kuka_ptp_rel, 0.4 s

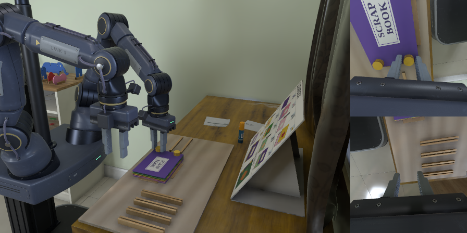R joints -34 20 -35 88 -9 77 96, 459 -238 160, -1 0 -100, 100 -6 -1, 36. L joints -42 39 -20 92 -6 59 102, 457 30 48, 0 0 -100, -96 28 0, 28. Torso joints 337. Base. Camera 838 -817 510, -33 88 -35, 93 36 1

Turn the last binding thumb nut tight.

L: PTP_REL {A1 -7.50, A2 2.47, A3 -11.47, A4 0.06, A5 8.79, A6 -0.10, A7 38.45}
